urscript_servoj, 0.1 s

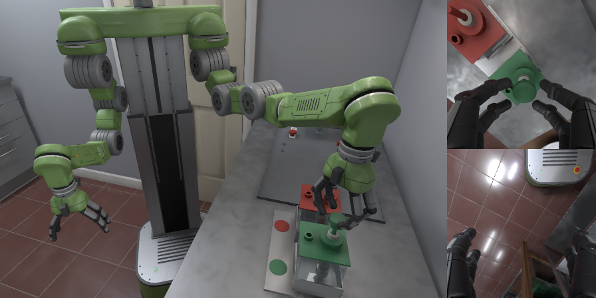R joints 13 -37 67 88 106 164 3, 375 -266 829, 0 0 -100, 0 100 0, 126, tips 18 -74 147, 18 74 147, -18 74 147, -18 -74 147. L joints 17 61 33 19 119 149 -58, 664 375 1032, 0 -1 -100, 94 35 0, 40, tips 17 34 147, 18 -22 146, -18 -23 146, -18 25 146. Torso joints 645. Base. Camera 1026 47 1454, -84 18 -52, 21 98 -1
servoj([0.2323, -0.6537, 1.1780, 1.5359, 1.8496, 2.8576, 0.0463]) # right
rq_move(0) # right
set_thumb([0.018, -0.074, 0.147]) # right
set_index([0.018, 0.074, 0.147]) # right
set_middle([-0.018, 0.074, 0.147]) # right
set_ring([-0.018, -0.074, 0.147]) # right
servoj([0.2974, 1.0658, 0.5846, 0.3261, 2.0811, 2.6026, -1.0078]) # left
rq_move(175) # left
set_thumb([0.017, 0.034, 0.147]) # left
set_index([0.018, -0.022, 0.146]) # left
set_middle([-0.018, -0.023, 0.146]) # left
set_ring([-0.018, 0.025, 0.146]) # left
set_torso([0.645])
set_base([0.000, 0.000, 0.0000])

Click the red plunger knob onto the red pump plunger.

servoj([0.2326, -0.6547, 1.1774, 1.5375, 1.8500, 2.8573, 0.0464]) # right
servoj([0.2977, 1.0814, 0.5886, 0.3103, 2.0750, 2.6123, -1.0155]) # left
rq_move(160) # left
set_thumb([0.019, 0.037, 0.146]) # left
set_index([0.018, -0.026, 0.147]) # left
set_middle([-0.018, -0.026, 0.147]) # left
set_ring([-0.018, 0.026, 0.146]) # left
